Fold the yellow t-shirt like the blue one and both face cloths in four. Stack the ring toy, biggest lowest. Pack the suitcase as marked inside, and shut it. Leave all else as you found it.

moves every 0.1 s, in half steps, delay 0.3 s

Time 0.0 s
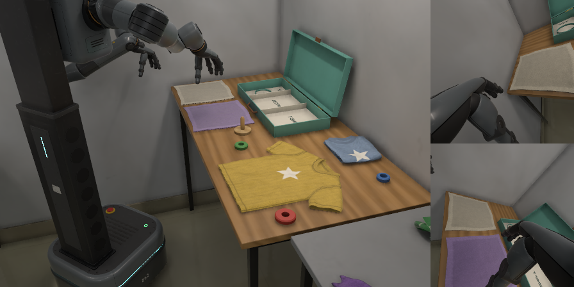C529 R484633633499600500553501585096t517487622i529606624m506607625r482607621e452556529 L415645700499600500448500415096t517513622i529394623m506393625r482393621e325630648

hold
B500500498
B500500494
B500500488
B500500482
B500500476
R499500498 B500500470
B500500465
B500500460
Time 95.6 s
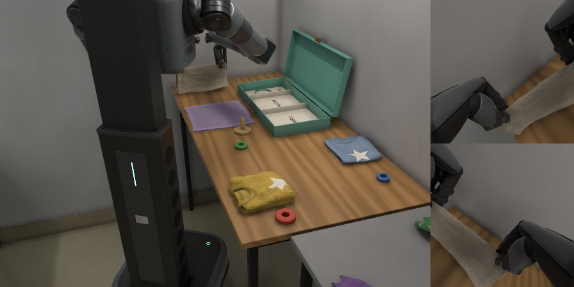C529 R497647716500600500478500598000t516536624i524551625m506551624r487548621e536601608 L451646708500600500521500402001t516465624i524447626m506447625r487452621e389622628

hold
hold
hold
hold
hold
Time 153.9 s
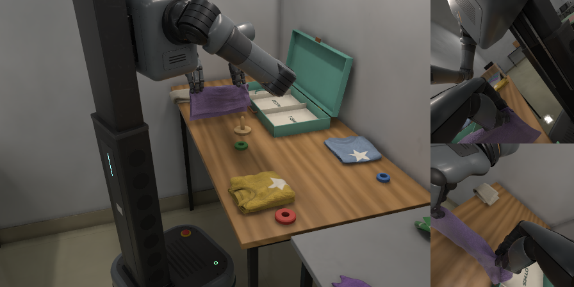C529 R514642635506597476477525594001t515535624i524551625m506553625r487548621e542603539 L471642624510593463477538590001t516465624i524448625m506447625r487452621e378605652

hold
hold
R499506504 L499506503
R498514507 L497514505
R497518510 L497518510
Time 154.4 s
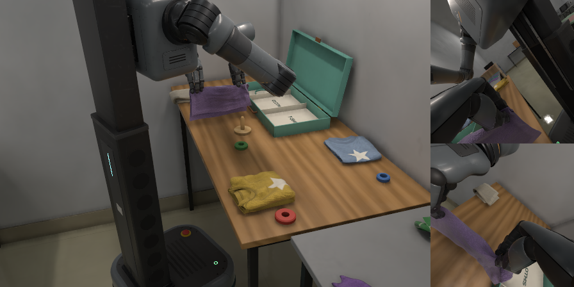C529 R514642635506597476477525594001t515535624i524551625m506553625r487548621e542603539 L471642624510593463477538590001t516465624i524448625m506447625r487452621e378605652

R498518511 L496518512
R498518513 L496518514
R497516516 L494518515
R496514518 L495516516
R494512521 L494512521
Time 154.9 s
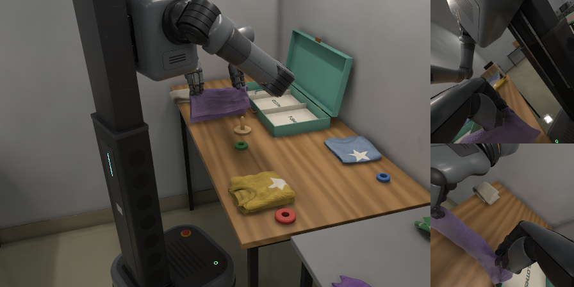C529 R514645637506597475477525594001t515535624i524551625m506553625r487548621e541604540 L471645626510593463477538590001t516465624i524448625m506447625r487452621e378606651

R494512525 L494510525
R494510527 L493510528
R493508530 L491510530
R491508530 L491510530
R491510530 L491510530
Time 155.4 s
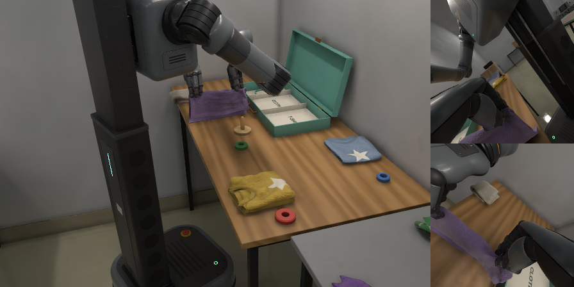C529 R513649642506597475477525594001t515535624i524551625m506553625r487548621e539605545 L469649631510592463477538590001t516465624i524448625m506447625r487452621e378605652

R493512530 L491512530
R493514530 L491516530
R491516530500500500500 L491516530
R493516530 L493516528
R493518528 L493518528
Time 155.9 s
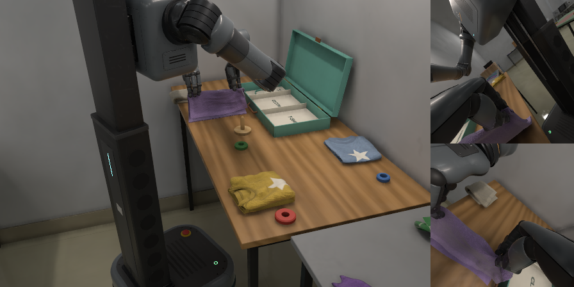C529 R511652650506597475477526594001t515535624i524551625m506553625r487548621e536604553 L467652639510593463477538590001t516465624i524448625m506447625r487452621e378605653

R492520526 L492520526
R494520525 L494520525
R496520525 L493522523
R495522523 L493522522
R494522521 L494524521
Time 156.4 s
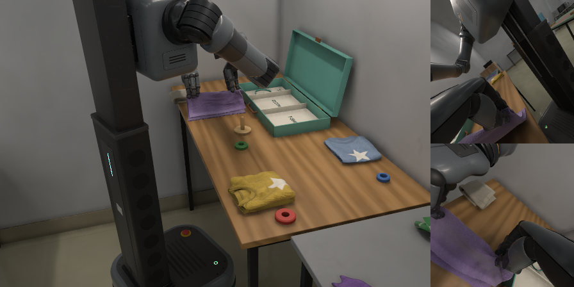C529 R508657658506597475477526594001t515535624i524551625m506553625r487548621e532604561 L465657647510592463477538590001t516465624i524448625m506447625r487452621e380605655

R496522518 L494524519
R496522518 L495522516
R495522516 L495522516
R496520514 L497520516
R498520513 L496520514
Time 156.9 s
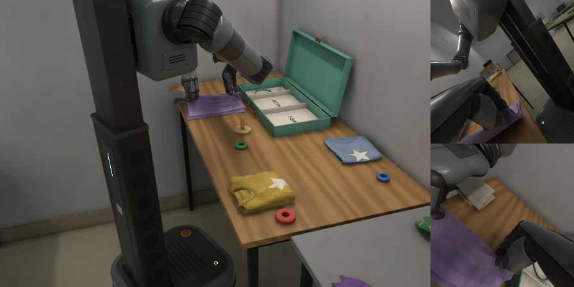C529 R507663664506597475477526594001t515535624i524551625m506553625r487548621e528604566 L464663653510592463477538590001t516465624i524448625m506447625r487452621e382606656

R498518513 L496518512
R498518511 L497518510
R497516510 L497516510
R498514507 L497514510
R497508505
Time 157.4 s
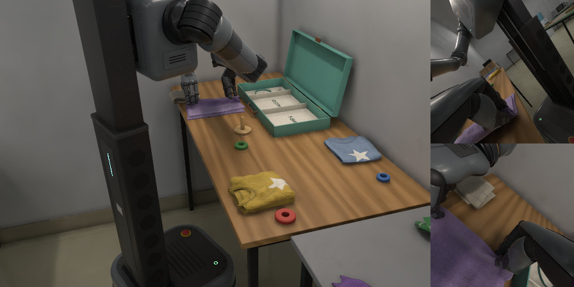C529 R506669668506597475477526594001t515535624i524551625m506553625r487548621e523603571 L463669657510592463477538590001t516465624i524448625m506447625r487452621e384607656

hold
L500500500
hold
R502500499
hold
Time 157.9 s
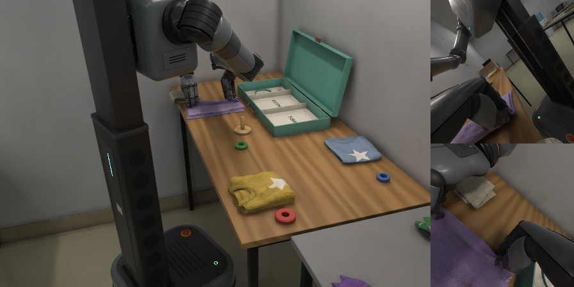C529 R505672670506597475477525594001t515535624i524551625m506553625r487548621e521603573 L462671659510593463477538590001t516465624i524448625m506447625r487452621e386608657

hold
R502500499
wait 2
Rt507541479 L499498498t506460480
R502498499t505528488i499489495m500497497r499508502 Lt504473488i499513494m500503497r499492501
Rt502500498i501511501m500513500r498518502 L499496498t501500498i501491500m500485500r498479502
R501498497t501480500i503527500m500525501r498527501 Lt500520500i502474500m500474500r497468501
R501496497t501473500i503528499m500522500 L500496500t501526500i503472499m500476500r498479499
Rt501477500i502521498m500516499r499511499 L500496500m500484499
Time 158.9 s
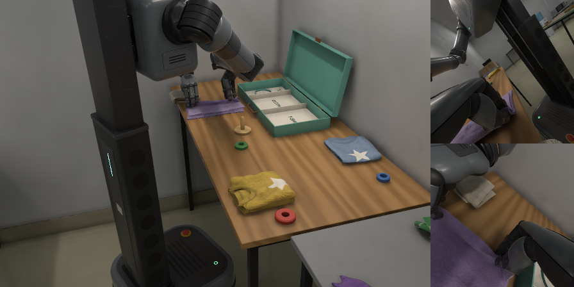C529 R506672670506597475477525594003t515536624i524554626m506557625r487556622e521603572 L462671659510593463477538590003t516464623i524445626m506443625r487443622e385607657

Rt500491499i501508499r499508499 L502496499t500509500i501493499m500494500r500495499
R498498501i500501500m500503500 L501496497
R497496499t500501500 L501494497
R499496498 Lt500499500m500501500
L500496500
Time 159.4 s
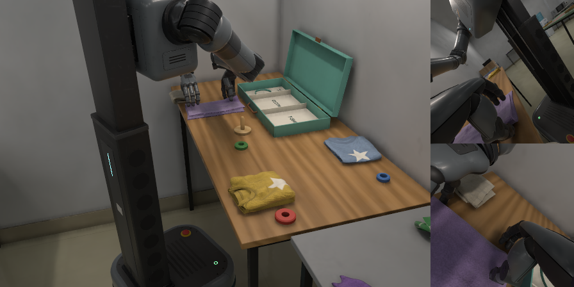C529 R506671670506597475477526594053t517512623i527582625m506581624r485580621e522603572 L462670659510593463477538590054t517488624i527419625m506418625r484420621e385607657

L499496498
R500498500 L499496498
R499496498
L500498500
hold
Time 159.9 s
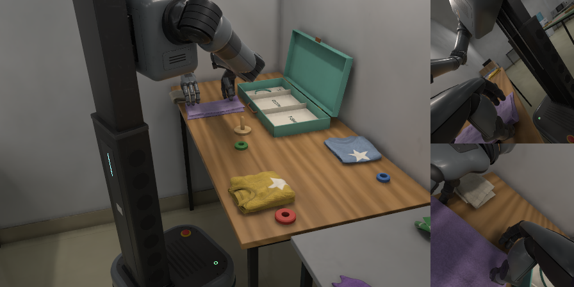C529 R506671670506597475477526594052t517512623i527581625m506581625r484581621e522603572 L462669658510593463477538590052t517488624i527419625m506419625r484419621e385607657

hold
hold
R500500500
hold
hold
R498500501
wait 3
R501486497 L501478497503494501500
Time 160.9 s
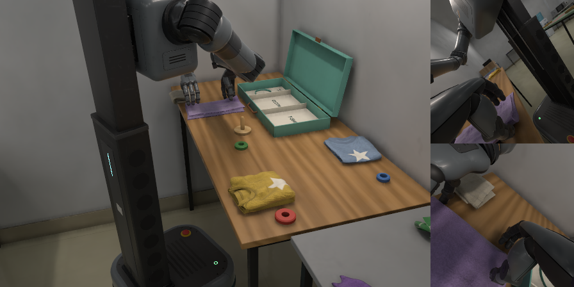C529 R506670670506597475477525594052t517512623i527581625m506581625r484581621e522603572 L462669658510593463477538590052t517488624i527419625m506419625r484419621e385607657

R501474497503500501500e520494489 L502456499507488502500
R501466496507500502500 L502448499510484503500
R501464491507500502500 L501454497508482504500
R503464490505500503500 L504472499506480504500
R503466490507500502500 L506488500506478504500
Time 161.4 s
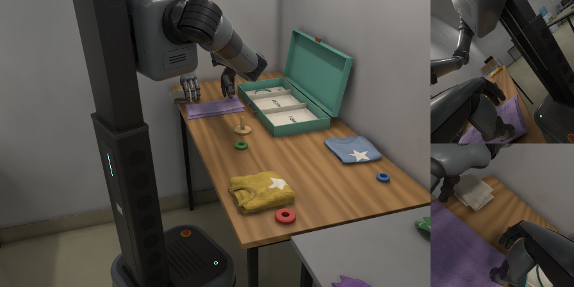C529 R506667669506597477477524594052t517512623i527581625m506581625r484581621e524603571 L463663659511594467471534589052t517488624i527419625m506419625r484419621e381605656

R502472489507500502500 L509496501504476505500
R504476486507500502500 L511496501504474505500
R506478481507500502500 L515496499504474505500
R508480474509500501500 L516498499504474505500
R510480467510502503500 L518498498506470504500
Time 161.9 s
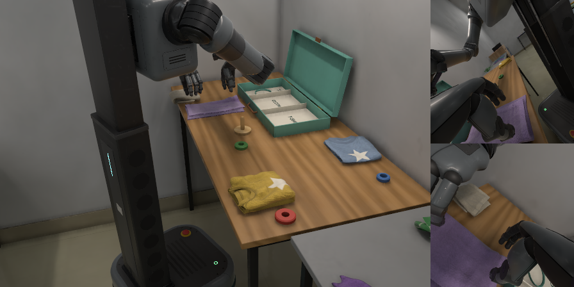C529 R506658667504599483476517596052t517512623i527581625m506581625r484581621e529603565 L465658659512596475452528583052t517488624i527419625m506419625r484419621e375602653

R512482460510502503500 L523498499506470504500
R514482453510502503500 L525498498504470507500
R514482449510500503500 L525498498504468507500
R516484446510500503500 L525498498506468506500
R517488444509502501500 L527498497506468506500
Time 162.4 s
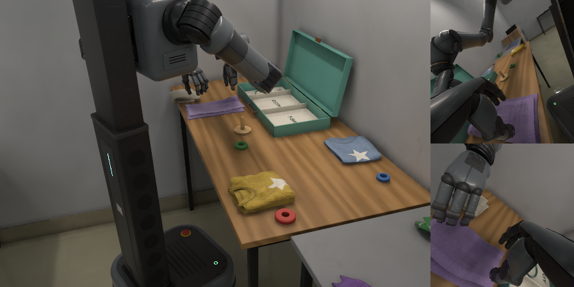C529 R509653659502600492477508597052t517512623i527581625m506581625r484581621e534606554 L470657659513598482431522569052t517488624i527419625m506419625r484419621e371602648

R518490441509502501500 L527498499506468506500
R518490441510502503500 L527500499506468506500
R516494442510500503500 L525500500506468506500
R515496444510500503500 L523500499506468504500
R514498447507502502500 L521498499504468505500
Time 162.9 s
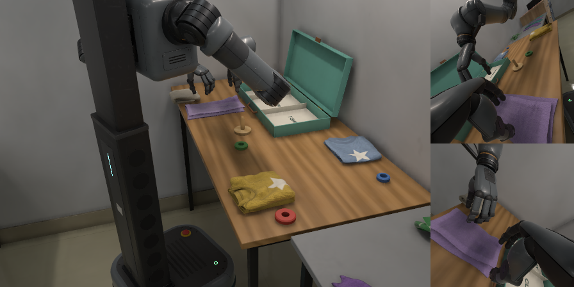C529 R513649644500600502478498598052t517512623i527581625m506581625r484581621e537609535 L477657659511599491412514545052t517488624i527419625m506419625r484419621e370603645

R513500451507502502500 L519500500504470507500
R512500454505502503500 L517500501504470505500
R512500456504504501500 L515502501501470504500
R513500458504504501500 L513506500501472504500
R510502461504502501500 L511510501501474504500
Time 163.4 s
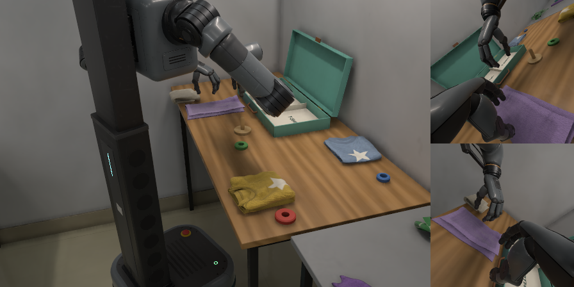C529 R517648630498599510480489597052t517512623i527581625m506581625r484581621e537608515 L482657659507600498402507518052t517488624i527419625m506419625r484419621e372608639

R508502461503502501500 L511512502499476504500
R509500463503502501500 L511512501499478504500
R510500467503502501500 L509510501501478504500
R509500470503502501500 L507510502501480504500
R507500472503502501500 L507510502501482504500
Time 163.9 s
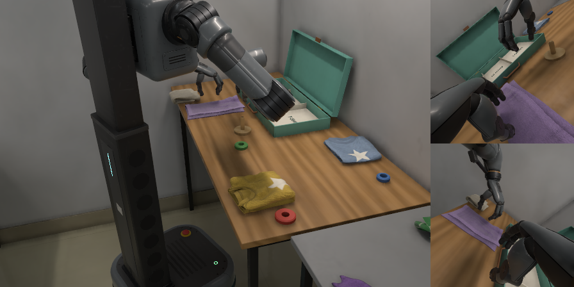C529 R519648619498599514483485597052t517512623i527581625m506581625r484581621e535605501 L486659659503600499400503493052t517488624i527419625m506419625r484419621e376615630

R504500475502502499500 L506508500501484502500
R504502486502500499500
R501500496 L500502500
L500502500500500500500
R500500500
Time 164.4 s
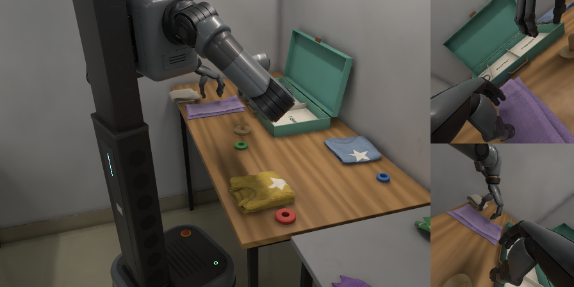C529 R521648611497599517484483597052t517512623i527581625m506581625r484581621e533601492 L487661659501600500403501476052t517488624i527419625m506419625r484419621e381619623

L502500499t500502500i500498500m500498500r500498500
L505504496
L509512490
L513518487
L514520487
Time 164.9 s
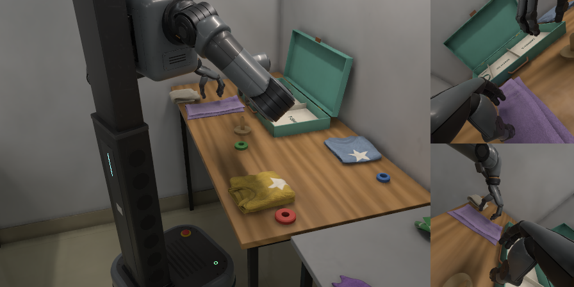C529 R521648611497598517484483597052t517512623i527581625m506581625r484581621e533600491 L488662659501600500403501476054t517488624i527418625m506418625r484418621e381620623

L511524488
L509526490
L505528496
L501526497
L499524498
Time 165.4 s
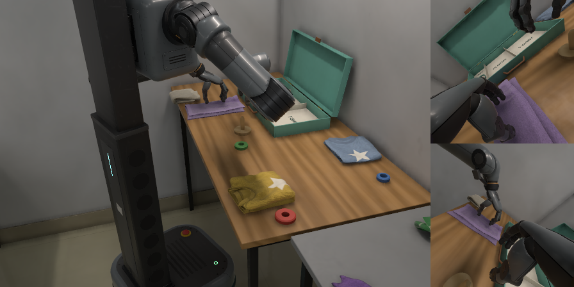C529 R521648611497598517484483597052t517512623i527581625m506581625r484581621e533600491 L491667656500600500403500476056t517489624i527417625m506417625r484417621e383621621

L498520501
L500512500
hold
hold
Lt500497500i500503500m500503500r500503500
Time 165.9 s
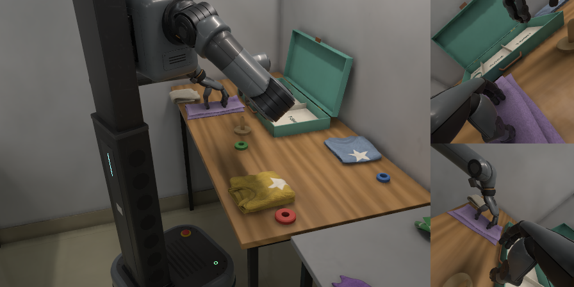C529 R521648611497598517484483597052t517512623i527581625m506581625r484581621e533600491 L491673656501600500403501476056t517489624i527417625m506417625r484417621e384622620

Lt500495500i500505500m500505500r500505500
Lm500505500
Lt500495500i500505500m500505500r500505500
Lt500496500i500505500m500505500r500505500
Lt500496500i500505500m500505500r500506500
Lt500496500i500505500m500505500r501506500
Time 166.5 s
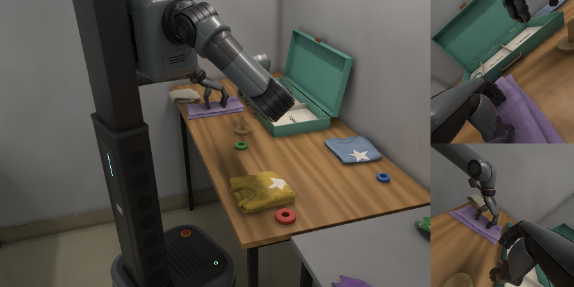C529 R521648611497598517484483597052t517512623i527581625m506581625r484581621e533600491 L491673656501600500403501476049t517487624i526421625m506422625r485422621e384622620

Lt500495500i500505500m500505500r501506500
Lt500495500i499505500m500505500r501506500
Lt500495500i499506500m500505500r501506500
Lt500494500i499506500m500505500r501506500
Lt500494500i499506500m500505500r501506500
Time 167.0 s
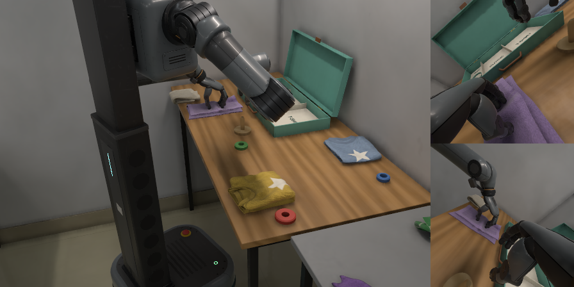C529 R521648611497598517484483597052t517512623i527581625m506581625r484581621e533600491 L491673656501600500403501476038t517482624i526428625m506429625r485431621e384622620

Lt500494500i499506500m500505500r501506499
Lt500493500i499506500m500505500r501506499
Lt501493500i499507500m500505500r501506500
L498504501t501492500i499507500m500505500
Lt501492499i499508499m500506499r500505500
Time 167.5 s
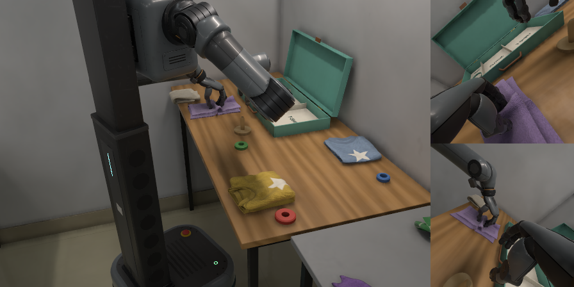C529 R521648611497598517484483597052t517512623i527581625m506581625r484581621e533600491 L491673656501600500403501476024t516476624i525436625m506436625r486440621e384622620

Lt500491499i499508499m500506500r501506500
Lt500491499i499508499m500506500r501506500
Lt500497499i499508499m500506500r500505500
Li500503499m500507499
Lm500507499
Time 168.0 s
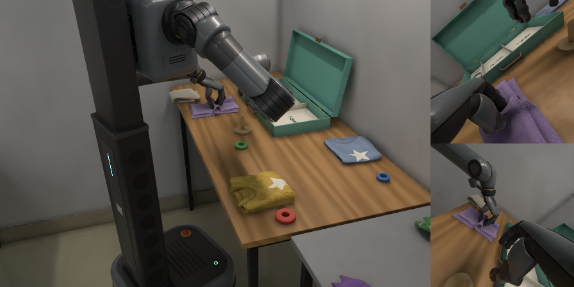C529 R521648611497598517484483597052t517512623i527581625m506581625r484581621e533600491 L491673656501600500403501476011t516470625i524444626m506443625r487448621e384622620

Lt501494499i500502499
Lt502480495i499512496m500505497
L496506499499500503500t504466487i498520492m500509494
Lt506457480i498526488m500512492
Lm500513493
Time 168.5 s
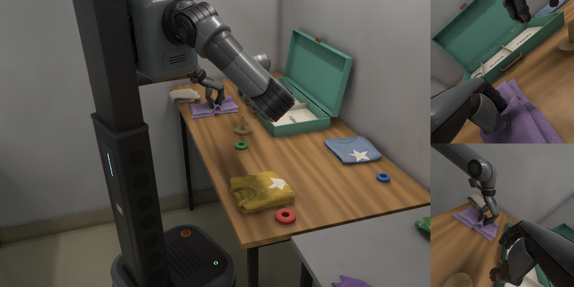C529 R521648611497598517484483597052t517512623i527581625m506581625r484581621e533600491 L492673656501600501403501476009t516472624i524446625m506447626r487452621e384622620

hold
Lt506459480i498525488m500514493
Li498525487
Lm500515492
L498506501i498525487
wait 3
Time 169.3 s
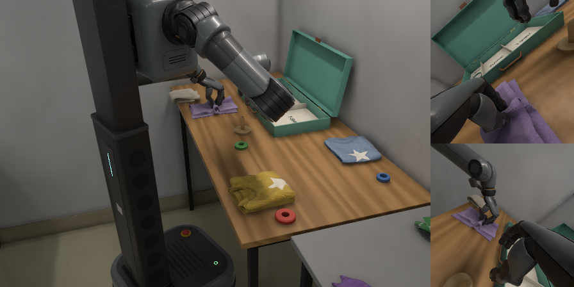C529 R521648611497598517484483597052t517512623i527581625m506581625r484581621e533600491 L491673656500600500403500476003t516467624i524449625m506447626r487452621e385622620

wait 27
L498492501500500500500
L498478501501500497500
L499466503503500495500
L500460500502500493500t507459480e493496492
L502454499501500491500
L504450501502500489500
L508446504504500486500
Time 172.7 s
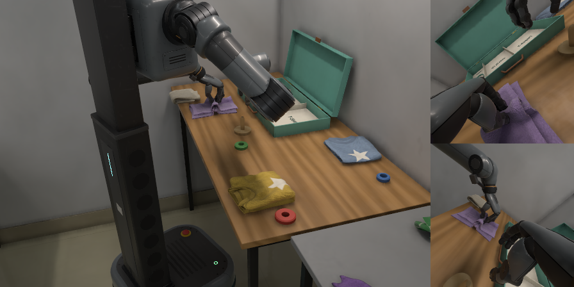C529 R521648611497598517484483597052t517512623i527581625m506581625r484581621e533600491 L491669656502600501403502476002t515467624i524449625m506447626r487452621e383621620

L515444506503500484500
L521446506505500484500m500515492
L525452506504500482500
L526464508504500482500
L526474508505500484500
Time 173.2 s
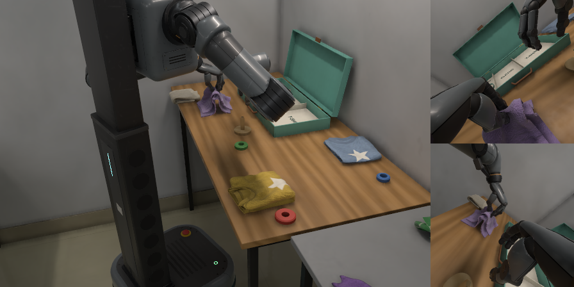C529 R521648611497598517484483597052t517512623i527581625m506581625r484581621e533600491 L494655656514599503404514476002t515466624i524449625m506447626r487452621e381620619

L528480507505500484500
L528486507503500484500
L528490507502500487500
L523494507503500490500
L514496504503500495500
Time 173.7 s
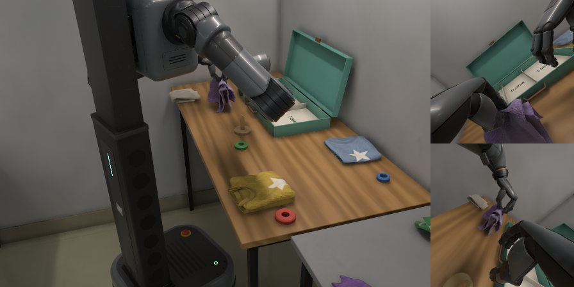C529 R521648611497598517484483597052t517512623i527581625m506581625r484581621e533600491 L501646658529595507408530477001t515465624i524449625m506447626r487452621e383621618

L504500501501500497500
hold
hold
hold
hold
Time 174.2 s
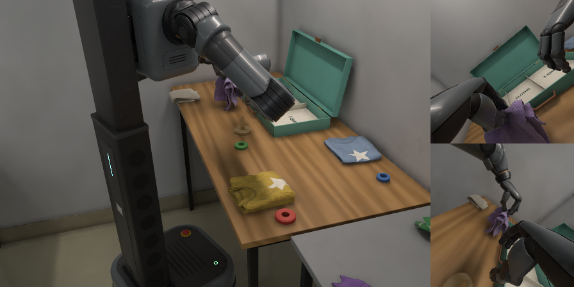C529 R521648611497598517484483597052t517512623i527581625m506581625r484581621e533600491 L507644660536593509410537478001t515465624i524449625m506446626r487452621e386623618

hold
hold
hold
hold
hold
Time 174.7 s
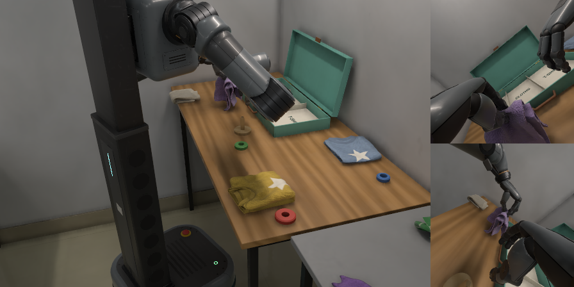C529 R521648611497598517484483597052t517512623i527581625m506581625r484581621e533600491 L506644660536593509410537478001t515465624i524449625m506446626r487452621e386623618

hold
hold
hold
hold
hold
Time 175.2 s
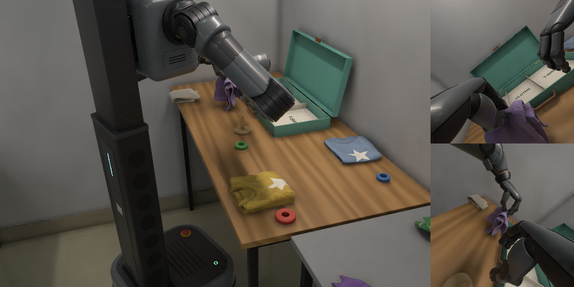C529 R521648611497598517484483597052t517512623i527581625m506581625r484581621e533600491 L506644660536593509410537478001t515465624i524449625m506446626r487452621e386623618

L493500498
L484500495
L477500495501500497500
L477502495
L475504494501500497500
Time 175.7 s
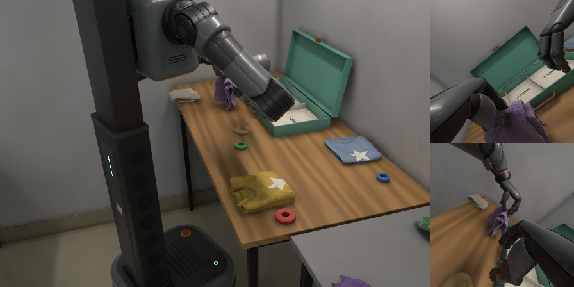C529 R521648611497598517484483597052t517512623i527581625m506581625r484581621e533600491 L506644660536593509410537478001t515465624i524449625m506446626r487452621e385622618

L472504493
L472504493499500498500
L470506491499500496500
L468508492
L468508492501500497500
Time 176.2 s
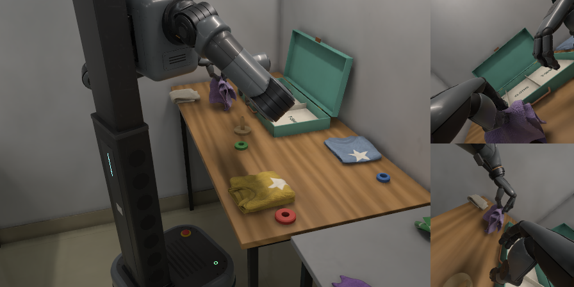C529 R521648611497598517484483597052t517512623i527581625m506581625r484581621e533600491 L499645658538592510411539478001t515465624i524449625m506446626r487452621e377617614

L468510492
L468512492
L468514492499498498500
L470514493
L472516493501500497500
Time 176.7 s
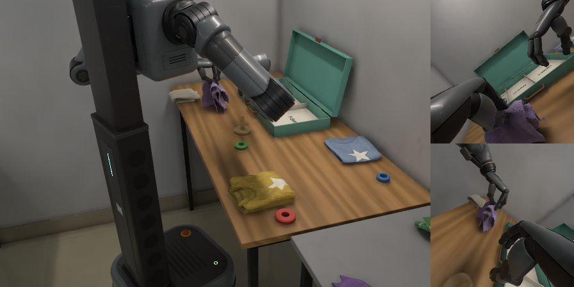C529 R521648611497598517484483597052t517512623i527581625m506581625r484581621e533600491 L491647656540591510412541478001t515465624i524449625m506446626r487452621e369612611

L472516493
L473516494501500496500
L475516494501500496500
L479516494503500495500
L481516494
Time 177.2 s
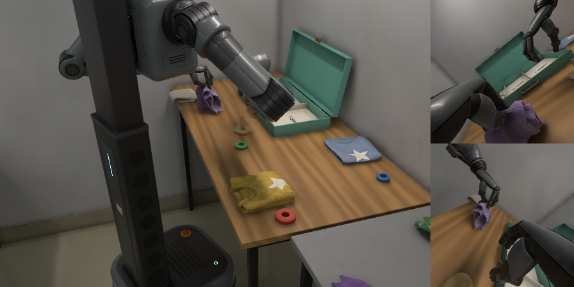C529 R521648611497598517484483597052t517512623i527581625m506581625r484581621e533600491 L483651654542590510412543478001t515465624i524449625m506446626r487452621e362605607

L484516495501500497500
L486512496
L493506498499500498500
hold
L500500500
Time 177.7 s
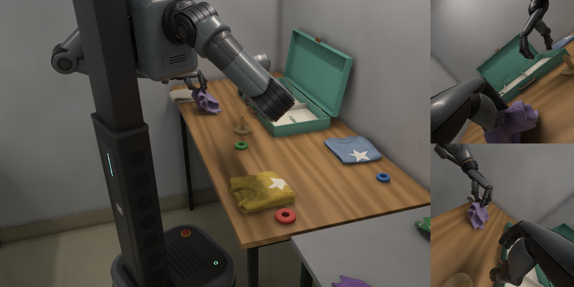C529 R521648611497598517484483597052t517512623i527581625m506581625r484581621e533600491 L477655652545589512414546478001t515465624i524449625m506446626r487452621e358599607

hold
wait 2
L495504497501500497500
L488510496502500493500
L482514496502500489500
L480516496504500488500
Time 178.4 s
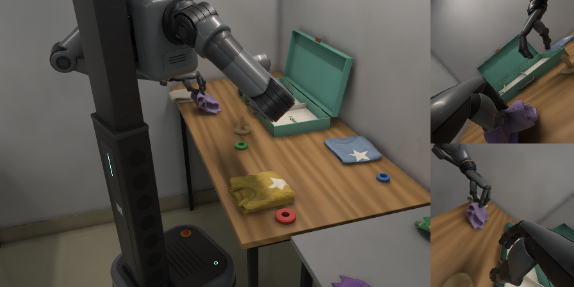C529 R521648611497598517484483597052t517512623i527581625m506581625r484581621e533600491 L476656652546588511414547478001t515465624i524449625m506446626r487452621e357598607

L477516495504500486500
L479518494504500486500
L479520494504500486500m500516491
L479520494503500484500
L481518494503500484500
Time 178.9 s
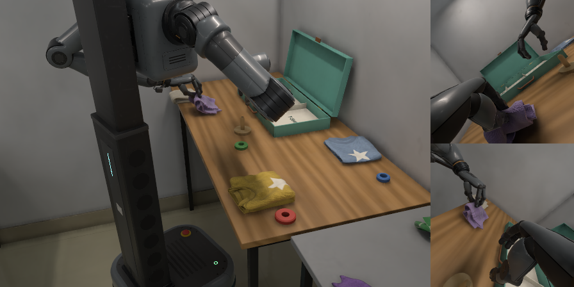C529 R521648611497598517484483597052t517512623i527581625m506581625r484581621e533600491 L472659651554583514419556480001t515465624i524449625m506446626r487452622e354594609

L484518495503500484500e499498522
L484518497504500486500e501502521
L484518497506500485500e504506518
L485520494504500486500e505508513
L484520495502500489500e506508513
